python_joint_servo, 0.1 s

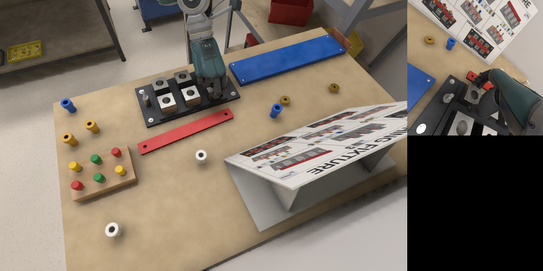R joints 80 60 -95 113 47 -62 66, 547 -196 904, -2 0 -100, 100 -1 -2, 38, tips 15 21 124, 24 74 125, 7 74 125, -10 43 56, -22 42 51. Torso joints 693. Base. Camera 920 -376 1386, -43 17 -89, 37 93 0
arm.servo_j([1.405, 1.051, -1.653, 1.979, 0.827, -1.079, 1.150])
arm.gripper.move(0.038)
arm.move_thumb(0.015, 0.021, 0.124)
arm.move_index(0.024, 0.074, 0.125)
arm.move_middle(0.007, 0.074, 0.125)
arm.move_ring(-0.010, 0.043, 0.056)
arm.move_little(-0.022, 0.042, 0.051)
torso.move(0.693)
base.move(0.000, 0.000, 0.000)

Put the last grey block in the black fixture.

arm.servo_j([1.398, 1.050, -1.654, 1.979, 0.817, -1.077, 1.157])
arm.gripper.move(0.023)
arm.move_thumb(0.018, 0.053, 0.114)
arm.move_index(0.022, 0.057, 0.121)
arm.move_middle(0.006, 0.058, 0.120)
arm.move_ring(-0.011, 0.044, 0.055)
arm.move_little(-0.021, 0.042, 0.051)
